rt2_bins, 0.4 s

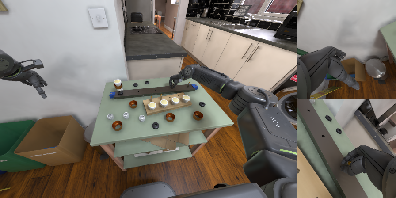R 687 -276 44, 4 1 -100, 91 42 4, 5, tips 13 31 104, 20 47 105, 5 49 105, -8 36 47, -18 35 42. L 527 380 222, 0 0 -100, -88 -48 0, 81, tips 13 10 103, 18 -89 104, 3 -90 105, -11 -90 102, -24 -88 86. Base. Head -9 44. Camera 134 -12 490, 70 -11 -70, -15 -99 0

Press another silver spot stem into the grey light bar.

0 128 128 125 128 128 128 255 128 130 128 128 127 128 128 127 128 128 128 128 128 128 128 128 128 128 128 128 128 0 128 128 128 128 128 128 128 128 128 128 128 128 128 128 128 128 128 128 128 128
